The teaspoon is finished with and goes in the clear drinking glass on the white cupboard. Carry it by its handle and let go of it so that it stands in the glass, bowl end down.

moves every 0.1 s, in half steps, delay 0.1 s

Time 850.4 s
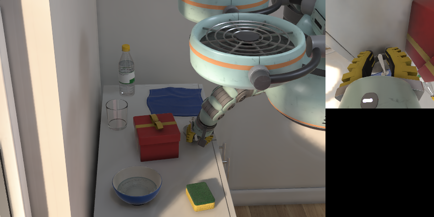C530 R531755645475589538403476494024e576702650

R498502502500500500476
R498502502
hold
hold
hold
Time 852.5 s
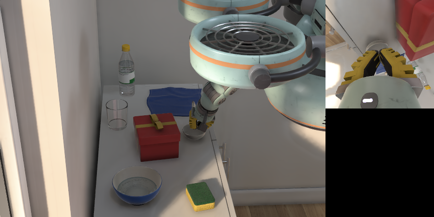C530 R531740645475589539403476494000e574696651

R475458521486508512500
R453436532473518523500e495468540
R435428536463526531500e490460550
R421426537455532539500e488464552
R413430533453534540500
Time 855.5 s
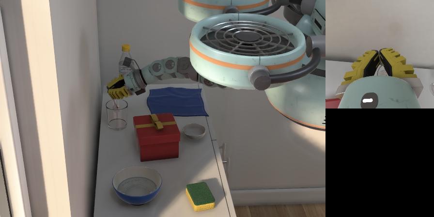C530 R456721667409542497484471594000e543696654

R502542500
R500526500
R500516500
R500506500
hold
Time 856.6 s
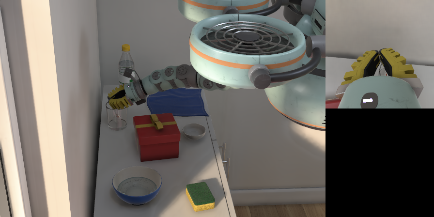C530 R456729666409542497484471594000e542699653

hold
hold
R502500500500500500539
R510496500
R522488503
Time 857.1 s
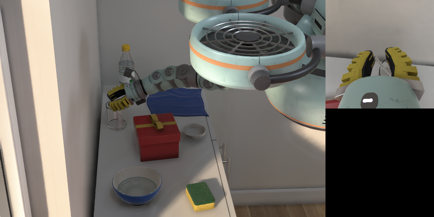C530 R457729667409542497484471594030e542699654

R538480503
R550468504
R560456504
R566444502
R566436502
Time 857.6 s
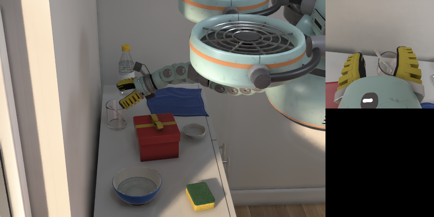C530 R467723667409542498484471594062e554703656

R562436502
R548446504e543488525
R534458503
R518476503
hold
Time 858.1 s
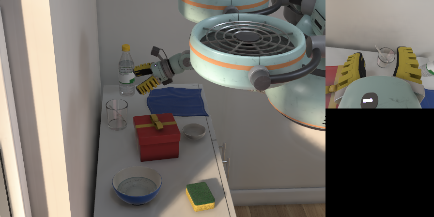C530 R480709667409542497484471594062e567700663

hold
hold
hold
hold
hold
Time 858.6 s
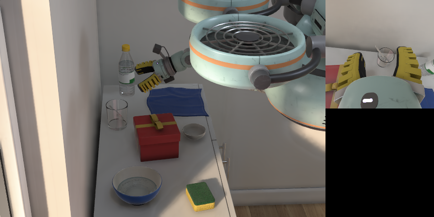C530 R481708668409542497484471594062e568700664

hold
hold
hold
hold
hold
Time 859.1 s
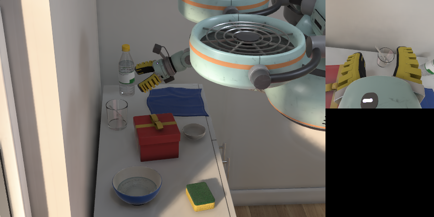C530 R481708668409542497484471594062e568700664

done
